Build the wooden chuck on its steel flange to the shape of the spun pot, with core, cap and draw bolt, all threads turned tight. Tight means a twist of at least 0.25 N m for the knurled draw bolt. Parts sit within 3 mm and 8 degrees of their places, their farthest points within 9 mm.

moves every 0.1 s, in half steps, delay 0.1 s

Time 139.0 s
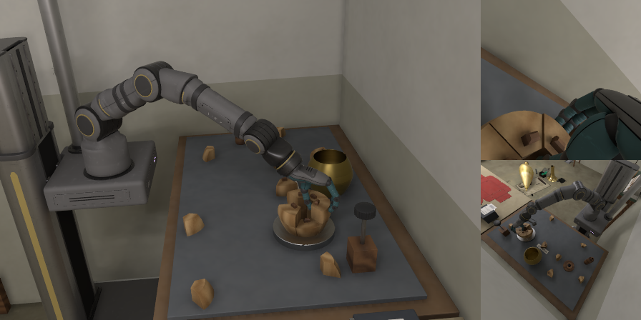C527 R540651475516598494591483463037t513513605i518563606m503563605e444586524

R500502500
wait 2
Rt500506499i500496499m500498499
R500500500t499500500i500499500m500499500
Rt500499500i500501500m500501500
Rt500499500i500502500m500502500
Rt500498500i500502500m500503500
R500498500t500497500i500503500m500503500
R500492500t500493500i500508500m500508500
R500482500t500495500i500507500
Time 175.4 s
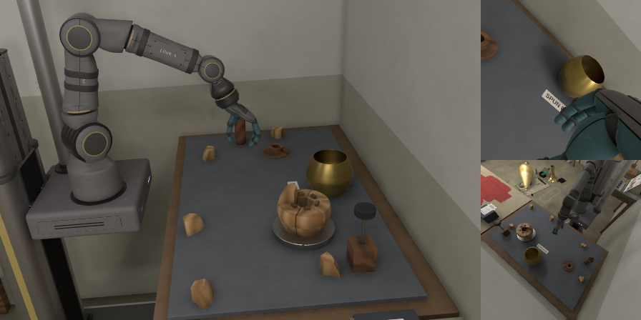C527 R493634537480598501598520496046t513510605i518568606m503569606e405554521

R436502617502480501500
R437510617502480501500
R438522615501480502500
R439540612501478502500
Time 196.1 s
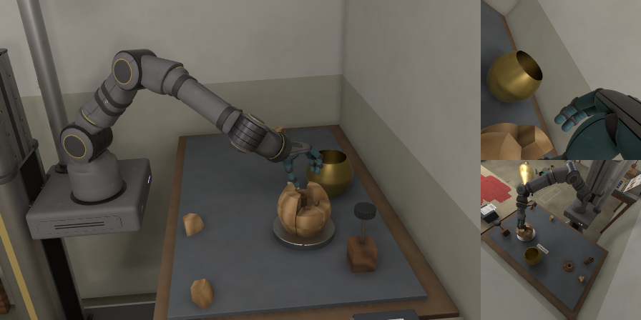C527 R530633480528596507578473556046t512510605i518569606m503569606e439572503

R408500415503538505500
R404500412503540505500
R402500407503542505500
R402500407503542505500
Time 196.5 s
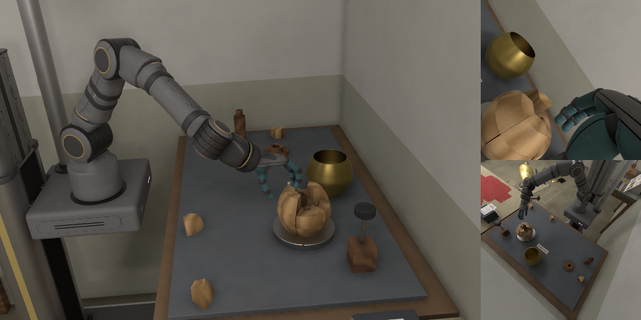C527 R517633468527596503588474540046t512510605i518569606m503569606e430565503

R402500407503542505500
R401502409505540505500
R403510410505540505500e474490497
R403522408505540504500e483496493
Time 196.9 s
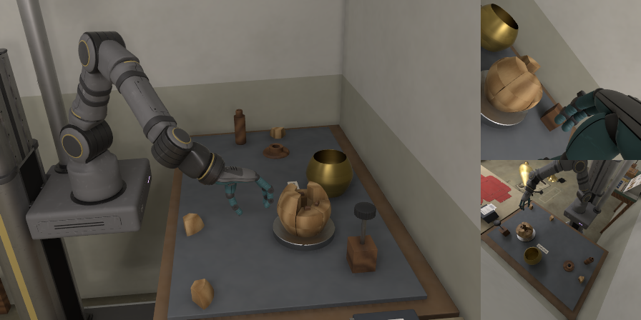C527 R498634450524597498596476514046t512510605i518569606m503569606e422561502

R407540411503540503500
R410556414503538503500
R418572425503534503500
R429582434503530503500
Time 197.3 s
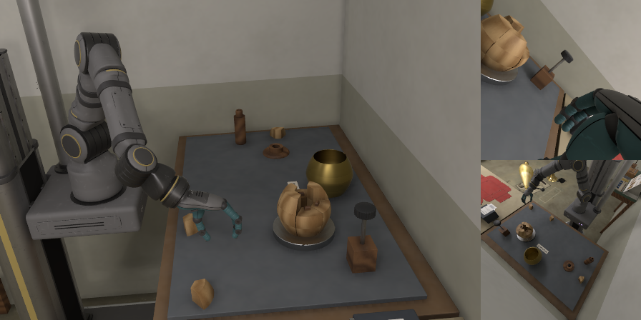C527 R484639437522597496597477493046t512510605i518569606m503569606e420561500

R446580449503524503500
R460570464501518502500
R479552479
R490534491
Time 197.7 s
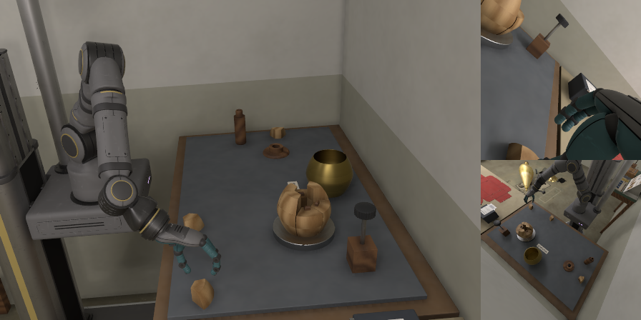C527 R473652427520598495595479478046t512510605i518569606m503569606e423565493

hold
R500506500
hold
hold
R502514501
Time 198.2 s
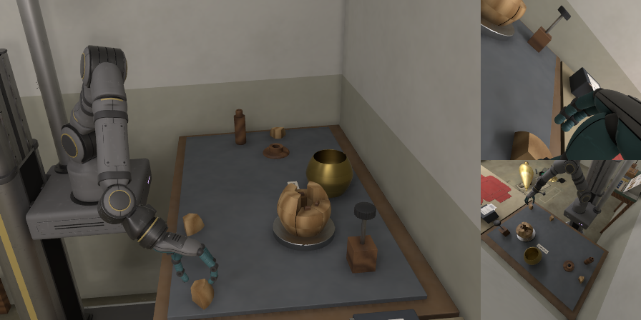C527 R471657426520598494595479476046t512510605i518569606m503569606e424567491

R504526501
R504538501
R502536501
R502534501
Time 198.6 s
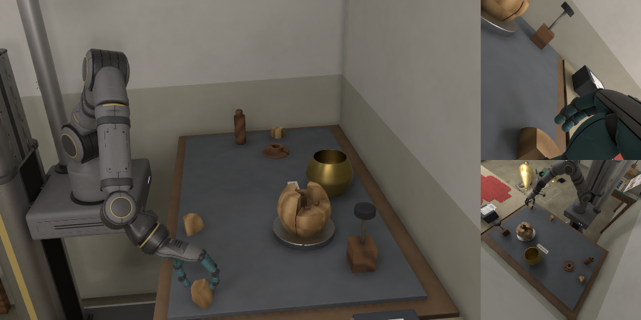C527 R472661426520598494595479476046t512510605i518569606m503569606e425568490

R501528502t500504500i500497500m500497500
R502522501t500506500i500495500m500495500
R500514500t500506500m500495500
R500508500t500505500i500495500m500494500
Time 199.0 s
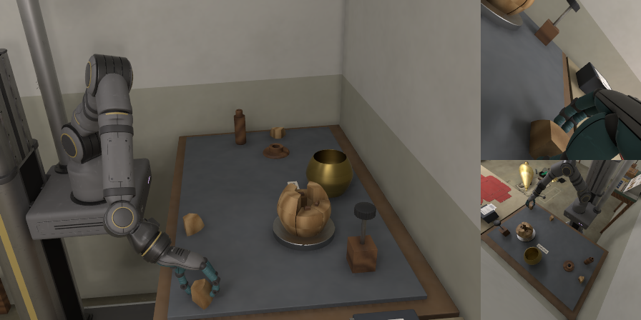C527 R472666426520598494595479476039t513514605i518565606m503566606e427571488

Rt500504500i500494500m500494500
Rt500504500i500494500m500494500
Rt500499500i500499500m500494500
Rt500504499i500497499m500499499
Rt501510498i500494498m500498498
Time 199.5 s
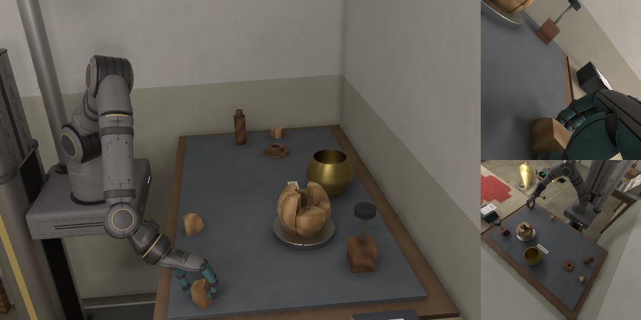C527 R472666426520598494595479476031t513516605i518561606m503560606e428571487

Rt501516497i500491498m500497498
hold
Rm500495499
Ri499491498
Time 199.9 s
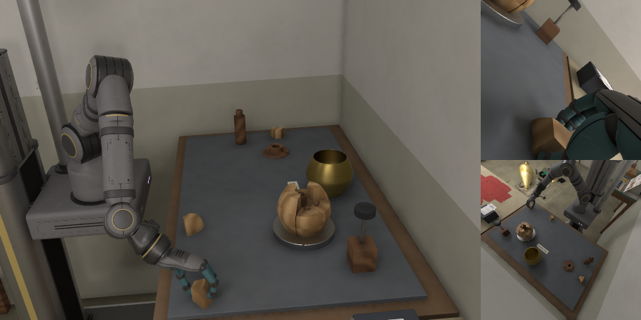C527 R472667426520598494595479476029t513518604i518560605m503560605e428571487

hold
R500498500
R500492500
R502482501
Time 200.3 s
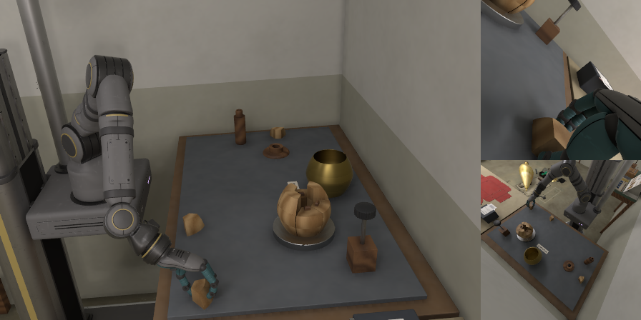C527 R472667426520598494595479476029t513518604i518560605m503560605e428571487

R507462504
R516442509
R529418521500502500500
R547404532
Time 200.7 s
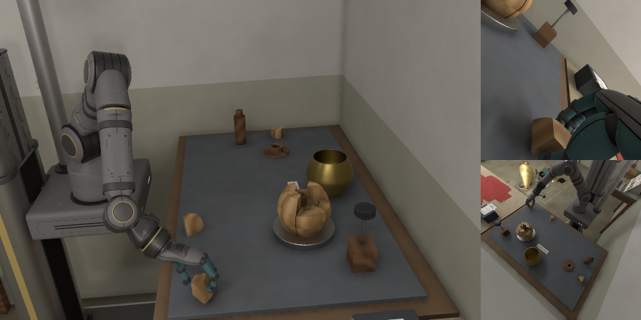C527 R472663427520598494595479476029t513518604i518560605m503560605e426568490

R564398545500504500500
R576400553500506500500
R588412563500506500500
R597424569500506500500
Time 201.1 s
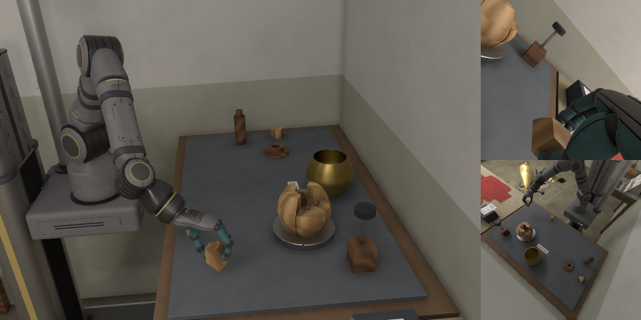C527 R480647432520598494595479475029t513518604i518560605m503560605e421561500

R606442574500506500500
R611458577501508498500
R613478578501508498500
R614490580501508498500
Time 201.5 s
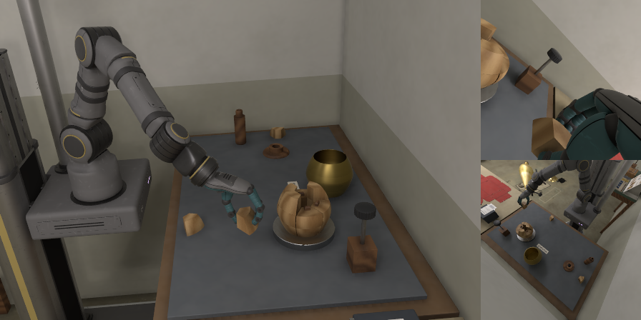C527 R499634445519598493593480471029t513518604i518560605m503560605e419559507

R614496580500508500500
R612498580500508500500
R611498579500508500500
R607500576501508498500e570544560
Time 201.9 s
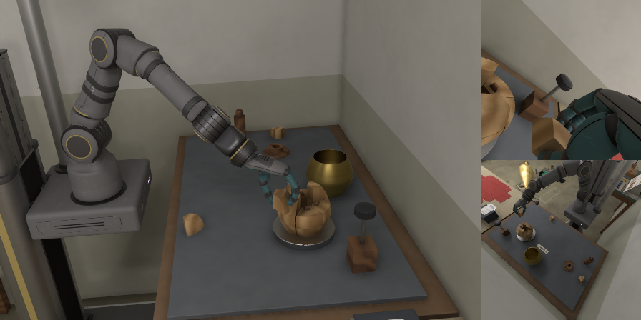C527 R516633457519598492592480467029t513518604i518560605m503560605e427562512

R597500569
R581500558501506498500
R559498542
R540498528
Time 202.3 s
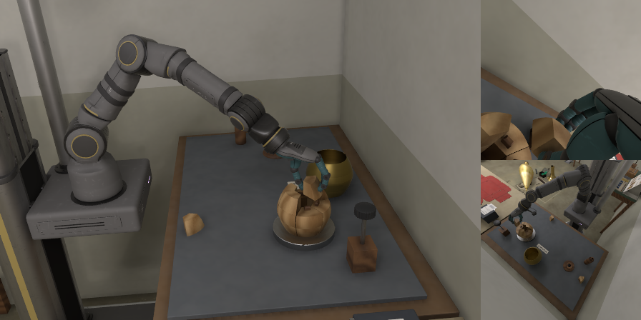C527 R534633469519598492591480463029t513518604i518560605m503560605e438569522

R521502514
R509504505
hold
hold
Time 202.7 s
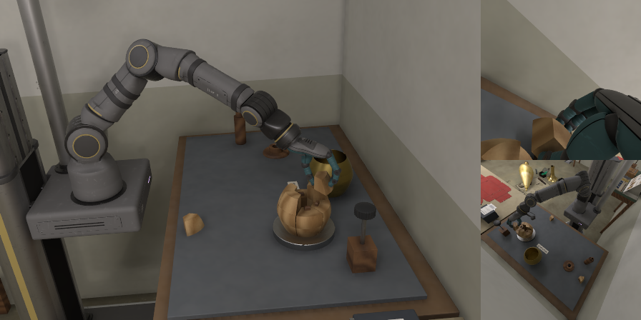C527 R540633474519598491590479462029t513518604i518560605m503560605e442573524

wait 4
R501500498
hold
hold
hold
R500502500500498500500
R500506500498494499500
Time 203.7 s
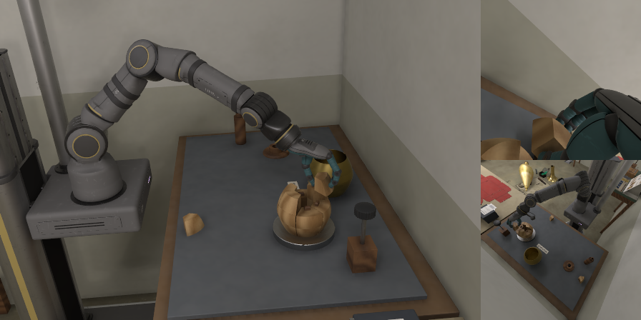C527 R540634474519598491590479462029t513518604i518560605m503560605e442573524

R496514501
R493524504
R491528504
R493528502
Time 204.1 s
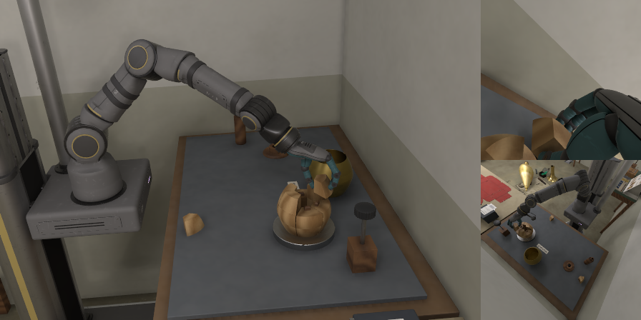C527 R540635474519598491591479464029t513518604i518560605m503560605e441572523

R496524501
R498524499
R500520500
R500516500
